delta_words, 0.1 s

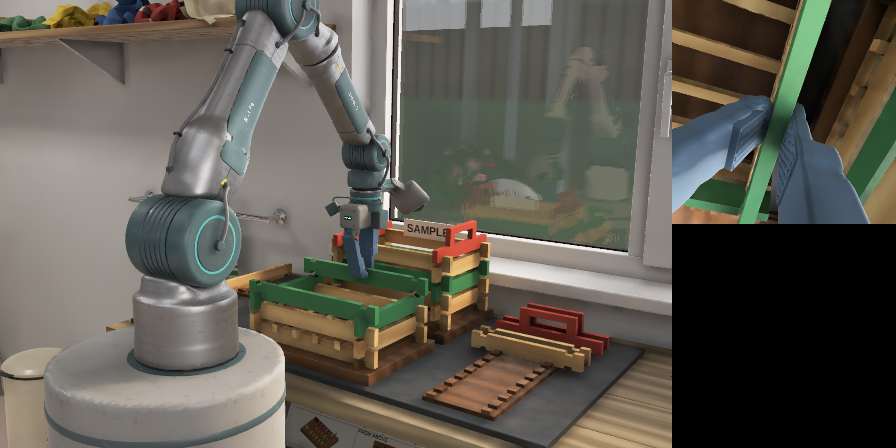R 62 377 1458, 0 100 1, 60 -1 80, 11. Base. Camera 526, 0 18 98, 100 -1 0

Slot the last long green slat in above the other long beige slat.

R down 10 tipaway 0 close 11 B500500500
